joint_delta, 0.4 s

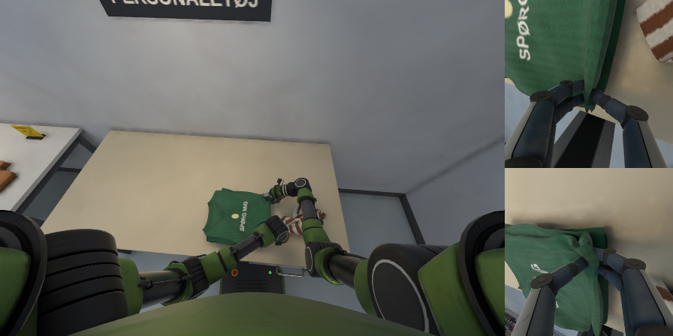R joints 3 6 67 64 -80 76, 486 -90 872, 3 37 -93, -8 -92 -37, 0, tips 0 -8 142, 12 9 145, -12 9 145. L joints -58 -1 83 11 -68 141, 278 -74 869, 4 38 -92, -8 -92 -38, 2, tips 0 8 141, 12 -11 145, -12 -11 145. Torso joints 817. Base. Head 0 57. Camera 103 -1 1809, 54 0 -84, 0 -100 0

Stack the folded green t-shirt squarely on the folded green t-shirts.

R504504487500501490500t500522487i500482491m500482491 L497505488501510502498t500480489i500519490m500519491 B500500500 E499500
